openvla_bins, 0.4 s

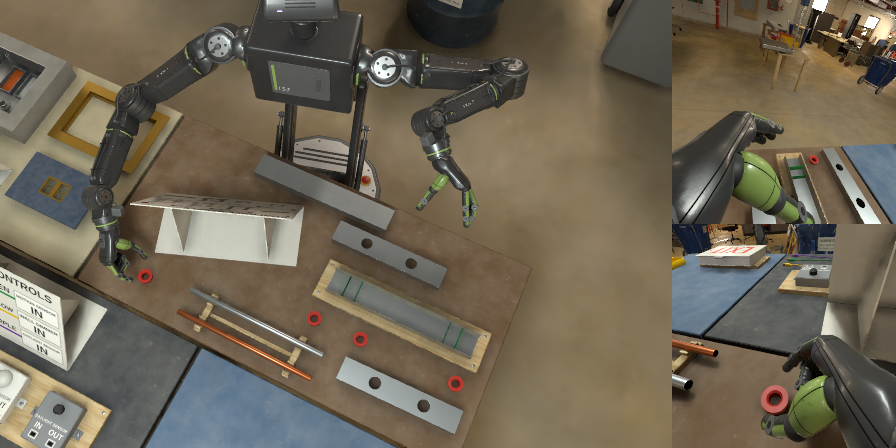R -563 122 1728, 58 54 61, -43 84 -33, 39, tips 15 10 125, 15 84 125, 6 44 75, -10 40 66, -22 39 59. L 257 -23 1466, -27 92 30, -93 -33 18, 96, tips 15 12 123, 21 -106 124, 4 -106 125, -13 -107 122, -28 -104 102. Base. Camera 1710, 0 -37 -93

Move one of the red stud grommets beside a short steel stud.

129 131 131 128 128 128 102 128 128 128 128 128 128 128 128 128 128 128 128 128 128 128 128 128 128 128 128 128 255 128 128 128 128 128 128 128 128 128 128 128 128 128 128 128 128 128 128
